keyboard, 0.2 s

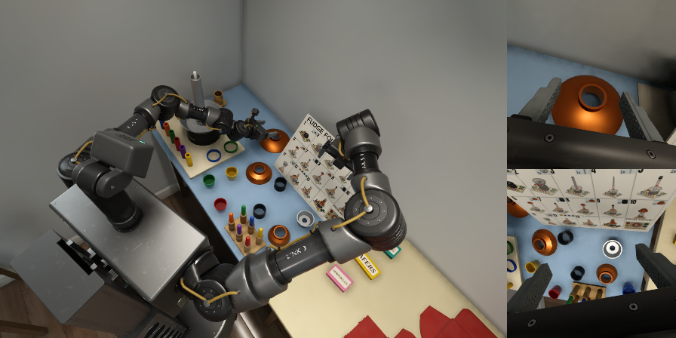R 306 779 534, -3 97 23, 77 17 -61, 110. L 113 1015 898, 68 50 54, 62 0 -78, 76. Base. Camera 1867, 3 83 55, 100 -4 0

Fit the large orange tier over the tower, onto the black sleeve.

L> d13 f14 w1 l1
